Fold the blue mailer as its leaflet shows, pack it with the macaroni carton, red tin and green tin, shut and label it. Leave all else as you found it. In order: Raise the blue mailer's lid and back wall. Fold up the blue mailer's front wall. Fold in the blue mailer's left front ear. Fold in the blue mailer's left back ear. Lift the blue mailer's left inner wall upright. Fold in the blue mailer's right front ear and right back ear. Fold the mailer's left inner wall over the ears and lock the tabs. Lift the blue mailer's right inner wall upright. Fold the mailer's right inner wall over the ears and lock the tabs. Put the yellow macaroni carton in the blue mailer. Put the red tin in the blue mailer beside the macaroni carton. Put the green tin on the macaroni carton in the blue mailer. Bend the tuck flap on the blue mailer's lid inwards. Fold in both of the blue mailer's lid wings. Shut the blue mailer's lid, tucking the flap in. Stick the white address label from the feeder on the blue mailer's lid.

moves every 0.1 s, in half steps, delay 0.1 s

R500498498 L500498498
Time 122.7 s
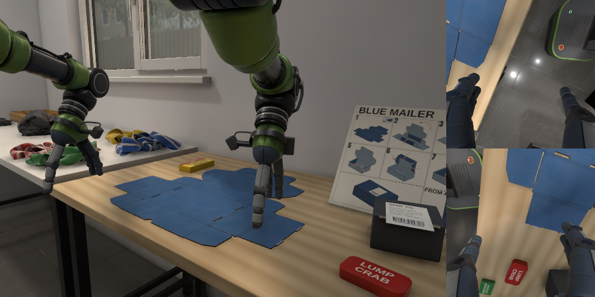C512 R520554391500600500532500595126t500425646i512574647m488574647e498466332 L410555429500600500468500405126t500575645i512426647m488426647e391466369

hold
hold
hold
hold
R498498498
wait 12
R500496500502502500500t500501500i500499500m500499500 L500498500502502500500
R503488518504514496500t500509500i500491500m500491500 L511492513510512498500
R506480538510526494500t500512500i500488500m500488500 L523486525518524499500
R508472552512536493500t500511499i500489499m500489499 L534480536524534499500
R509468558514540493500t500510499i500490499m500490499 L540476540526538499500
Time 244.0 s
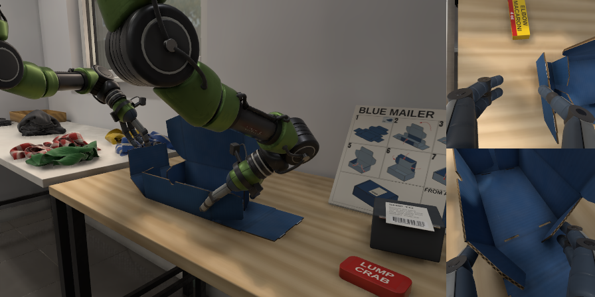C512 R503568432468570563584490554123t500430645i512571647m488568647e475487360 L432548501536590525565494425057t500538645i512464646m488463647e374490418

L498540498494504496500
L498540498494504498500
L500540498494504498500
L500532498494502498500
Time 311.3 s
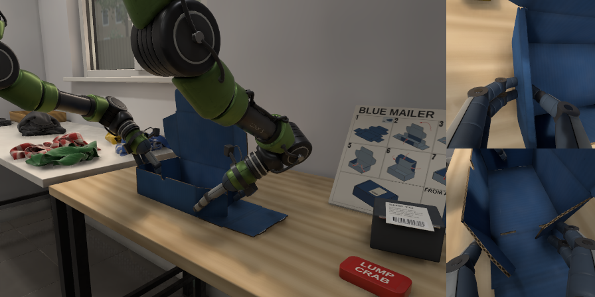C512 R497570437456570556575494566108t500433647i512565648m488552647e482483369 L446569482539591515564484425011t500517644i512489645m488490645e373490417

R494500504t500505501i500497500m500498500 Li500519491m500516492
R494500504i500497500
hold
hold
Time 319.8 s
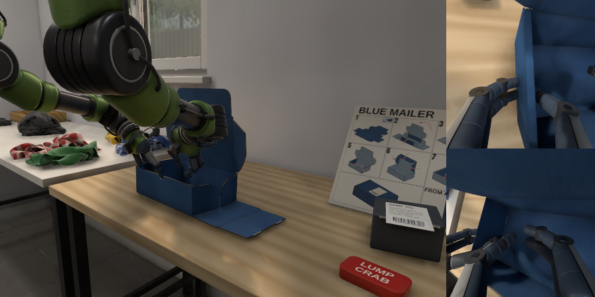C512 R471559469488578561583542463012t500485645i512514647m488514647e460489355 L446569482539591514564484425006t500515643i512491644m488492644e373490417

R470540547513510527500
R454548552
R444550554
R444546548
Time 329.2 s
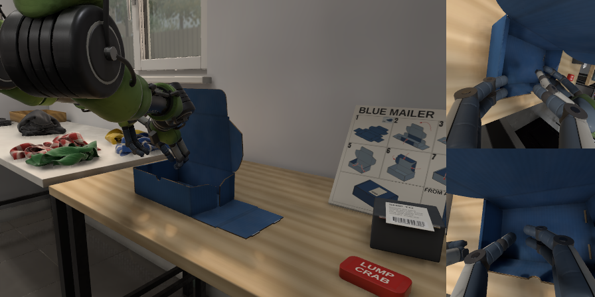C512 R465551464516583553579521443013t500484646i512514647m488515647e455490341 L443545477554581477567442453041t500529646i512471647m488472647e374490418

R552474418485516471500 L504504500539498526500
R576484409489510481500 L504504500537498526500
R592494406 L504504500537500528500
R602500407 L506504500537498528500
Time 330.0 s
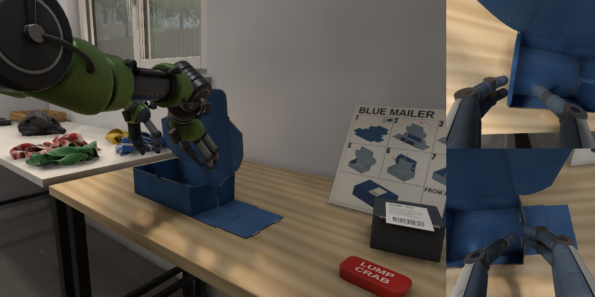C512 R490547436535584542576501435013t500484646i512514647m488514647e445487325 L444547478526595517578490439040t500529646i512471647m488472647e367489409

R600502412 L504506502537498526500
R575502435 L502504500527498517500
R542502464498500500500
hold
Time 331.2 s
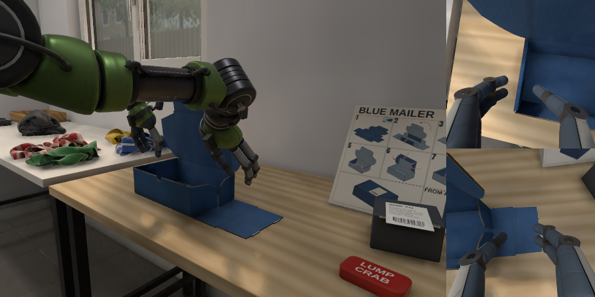C512 R508547421535585540575500434059t500461651i512537652m488537652e438487330 L444548479511592538579516440040t500529646i512471647m488472647e363488409

Rt500473494i500529494m500529494
hold
hold
hold
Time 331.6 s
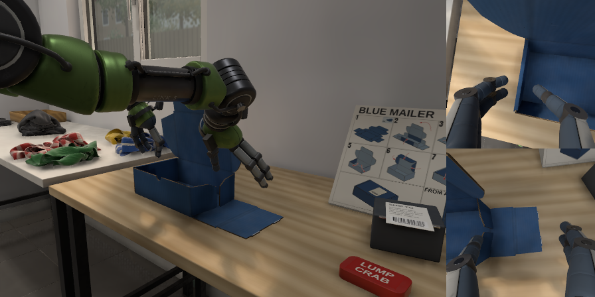C512 R508547421535585540575500434126t500426646i512573647m488573647e438487330 L444548479511592538579516440040t500529646i512471647m488472647e363488409

R510516496495498514500t500507500i500493500m500493500 L500518504
R520532495491496526500t500512500i500488500m500488500 L502538510
R532544493486496535500t500512500i500488500m500488500 L501556516
R534548494484496539500t500511500i500489500m500489500 L503560516
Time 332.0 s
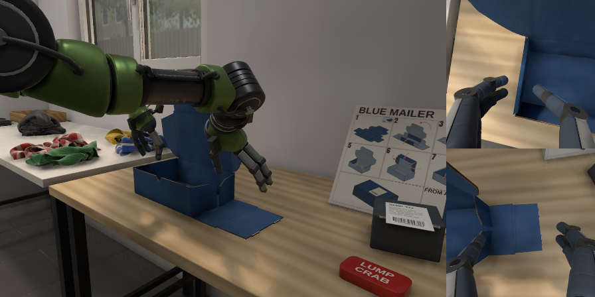C512 R510550420527589538576504435113t500434646i512564647m488564647e441488333 L444551480511592538579516440040t500529646i512471647m488472647e363488409

R534550494482496539500t500511500i500489500m500489500 L503562512
R534550494482494539500t500511500i500489500m500489500 L506560510
R532548493482494539500t500511500i500489500m500489500 L506560508
R532548491484494539500t500511497i500489496m500489496 L506560506
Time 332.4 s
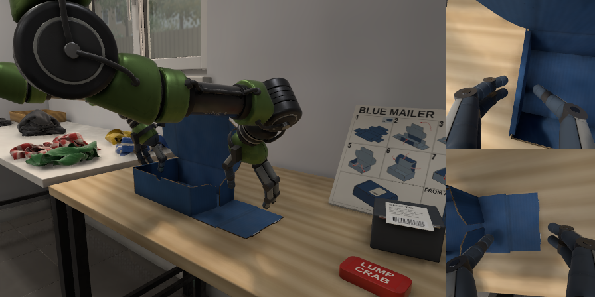C512 R515559419506596529576515437086t500448646i512551647m488551647e453490343 L445562483511592538578516440040t500529646i512471647m488472647e366489411

R532548491484494539500t500511493i500488492m500489492 L506562506
R530546491484494537500t500512487i500487485m500487486 L506558506
R522532495487496527500t500509491i500494494m500493494 L504542504
Rt500508498i500496499m500495499
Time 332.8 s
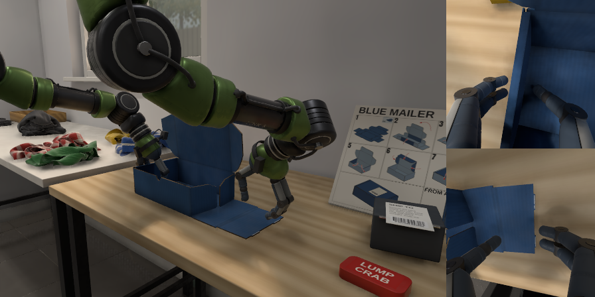C512 R520567418483596520573526437055t500463637i512534636m488535636e470488354 L446572484511592538578516440040t500529646i512471647m488472647e369489415

Rt500502496i500498496m500499496
Rt500504498i500497498m500497498
Rt500514494i500490497m500490497
Rt500500499i500501500m500501500 L498500500500500502500
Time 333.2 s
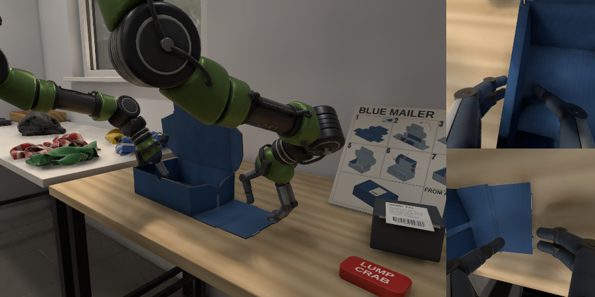C512 R521568418479596518573527437047t500467633i512531633m488532634e476487357 L447573484511592538579516440040t500529645i512471647m488472647e370490415

Rt500507495i500493495m500493495
Rt500493498i500503497m500503497
Rt500495499
Lt500495500i500505500m500505500
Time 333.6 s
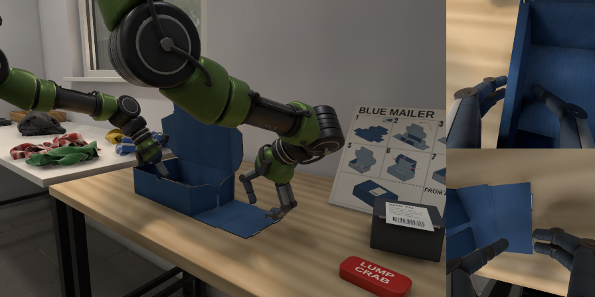C512 R521569418479596518573527437038t500472629i512527630m488528631e476487357 L447573484510592538578516440040t500529645i512471647m488472647e370490416

hold
Lt500495500i500505500m500505500
Lt500495500i500505500m500505500
Lt500495500i500505500m500505500
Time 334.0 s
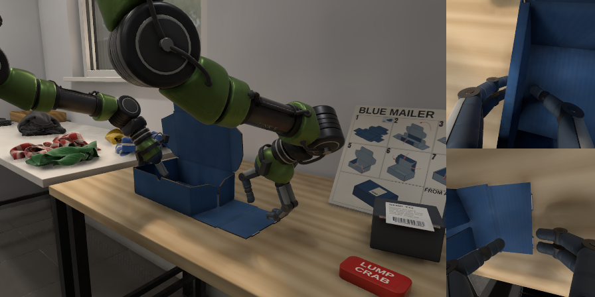C512 R521569418479596518573527437045t500468630i512530630m488530631e476487357 L447574484510592538578516440030t500524645i512476647m488477647e370490416

Lt500495500i500505500m500505500
Lt500495500i500505500m500505500
Lt500495500i500505500m500505500
Lt500495500i500505500m500505500
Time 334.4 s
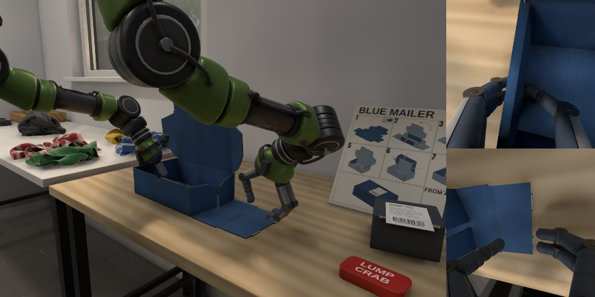C512 R521569418479596518573527437045t500468630i512530630m488530631e476487357 L447574484510592538578516440018t500518645i512482647m488483647e370490416

Lt500495500i500505500m500505500
Lt500495500i500505500m500505500
Lt500495500i500505500m500505500
Lt500501500i500502500m500501500
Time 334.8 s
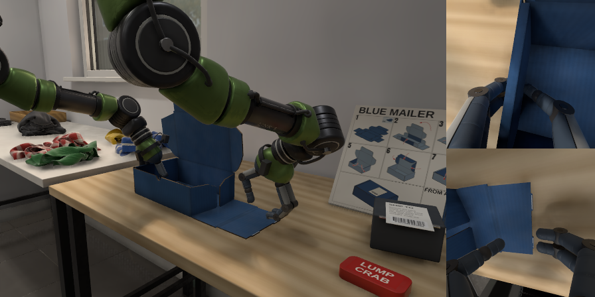C512 R521569418479596518573527437045t500468630i512530630m488530631e476487357 L447574484510592538578516440009t500513646i512487647m488487647e370490416

Lt500493496i500506497m500506497
Lt500482490i500514493m500514493
Lt500473484i500521489m500521489
Lm500521490
hold
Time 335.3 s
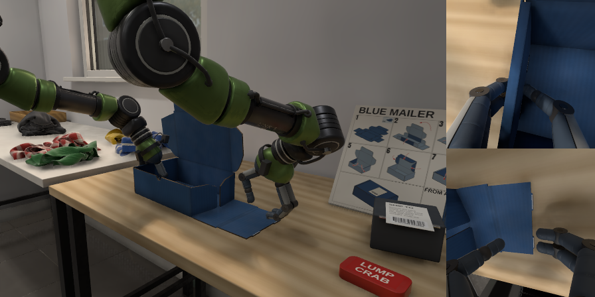C512 R521569418479596518573527437045t500468630i512530630m488530631e476487357 L447574484510592538578516440004t500511644i512490646m488489646e370490416

hold
R498510498 L498504500
R498522498 L498510500
R498532498 L498514500
R498532500 L498516498
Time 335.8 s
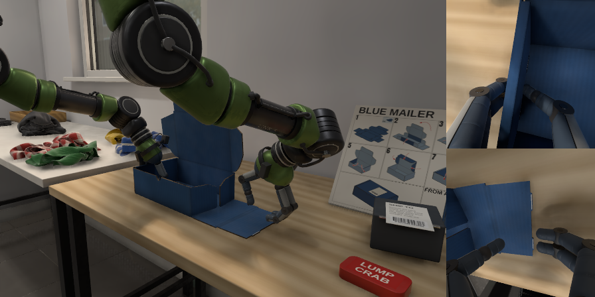C512 R521571417479596518573527437045t500468630i512530630m488530631e476487357 L447574484510592538578516440003t500510643i512490646m488490646e370490416

R500522500
R500512502 L498516500
hold
hold
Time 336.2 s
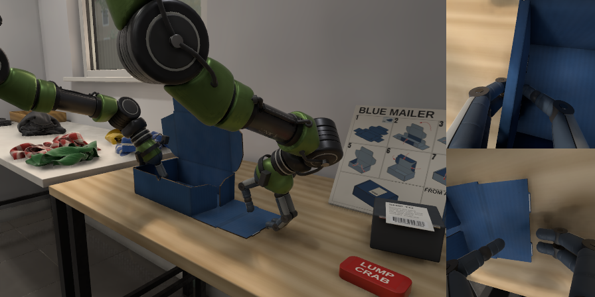C512 R521574417479596518573527437045t500468630i512530630m488530631e479486358 L447574484510592539578516440003t500509643i512489645m488489646e371490416

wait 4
R500500502
hold
hold
R500498502
hold
hold
R498514506 L498518500
R494528510 L498520500
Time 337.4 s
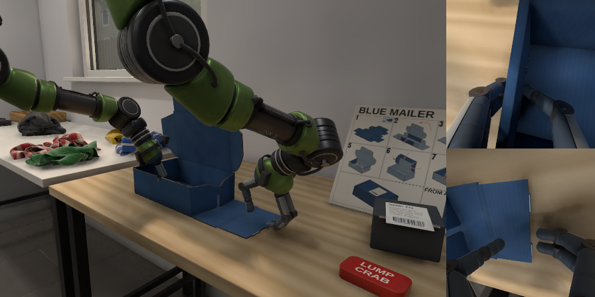C512 R521574418479596518573527437045t500468630i512530630m488530631e479486358 L447574484510592539578517440003t500509643i512489645m488489646e371490416

R489528514
R487516515
R483506517
R479504519i500501501
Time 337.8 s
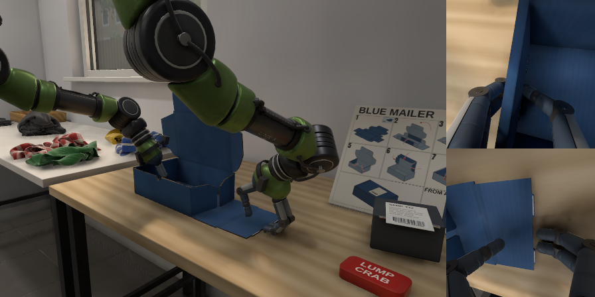C512 R520578419479596518573527437045t500468630i512530630m488530630e481485360 L447575484510592539578517440002t500509643i512489645m488489646e371490416

R481502515m500501501
R485502511
R488500509
R490496508i500496500m500496500
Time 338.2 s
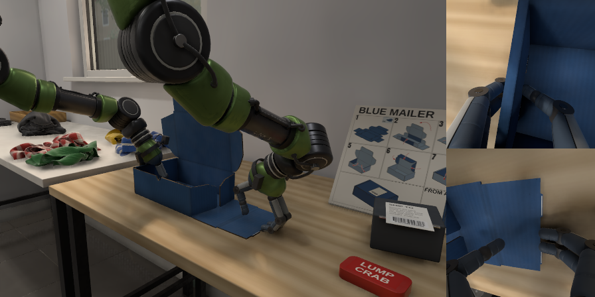C512 R518577421480596517573526437049t500468630i512534630m488534631e479485360 L447575484510591539578517440003t500508642i512489645m488489646e371490416

R490492506i500495500m500495500
R492486506i500493500m500493500
R490480508i500492499m500492499
R490474508i500490498m500491498
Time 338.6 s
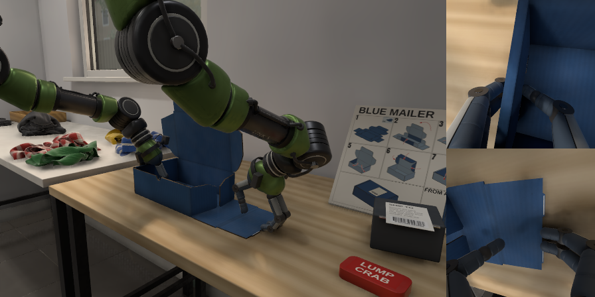C512 R518576421480596517573527437051t500468630i512537632m488537632e478486360 L447575484510591539578517440002t500508642i512489645m488489646e371490416

R485468511i500489498m500489498
R481464515i500488497m500488497
R475458521i500487497m500488497
R469458525502498502500i500487496m500487496
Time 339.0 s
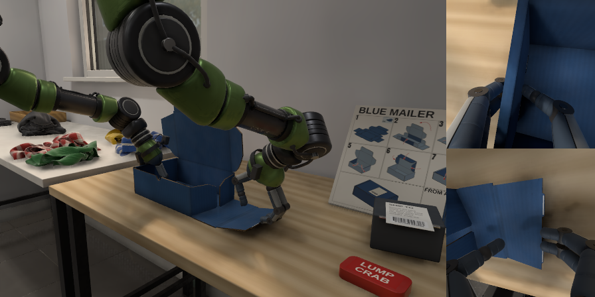C512 R517571422480596517573526437051t500468630i512536632m488536632e475487358 L447575484510591539578517440003t500508642i512488645m488488646e371490416

R463460530i500486497m500487497
R456464534i500486497m500487497
R452474538m500488498
R450482540i500491500m500491500
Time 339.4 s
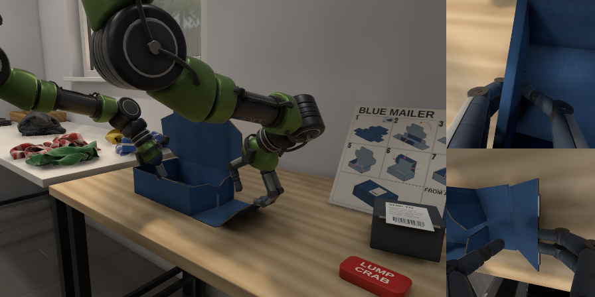C512 R514564425481597518573526437046t500468630i512532629m488532629e471488356 L447575485510591539578517440002t500507642i512488645m488488646e371490417

R452492538i500496502m500497502
R454496534i500501504m500501504
R463500528i500504504m500505504
R469504523i500507505m500508505
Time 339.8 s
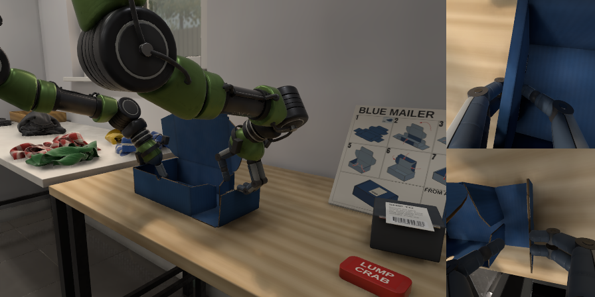C512 R506560432480596518573527437035t500468630i512520627m488520627e468488356 L447575485510591539579517440002t500508642i512488645m488488646e371490416

R477506515i500508504m500509504
R486504509i500510504m500507502
R492490504i500511504m500504500
R500478498i500512504
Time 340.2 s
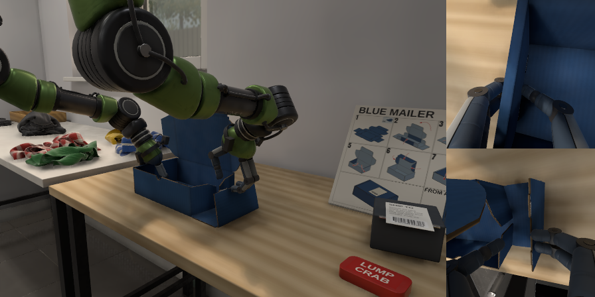C512 R502560435480596518573527438041t500468630i512523628m488529632e467488356 L447575485510591539579517440002t500508642i512488645m488488646e371490416

R523482477504500506500i500511504m500501499
R550496454509500512500i500507502 L496518496
R573510435513500517500i500500499
R581516430515500519500i500496498
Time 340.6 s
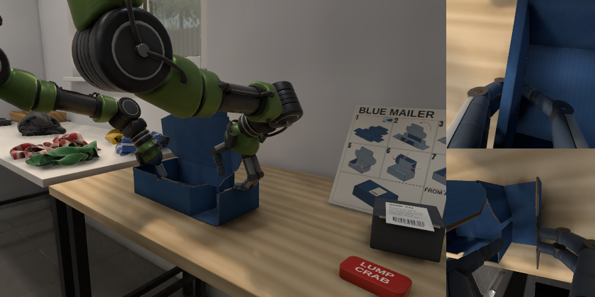C512 R505557432477595520572530438048t500468630i512535633m488531631e467488355 L447575485510591539578517440002t500508642i512488645m488488646e371490416

R583518430515500519500
R575524435515500517500
R542536464511500513500
R504544496i500499500
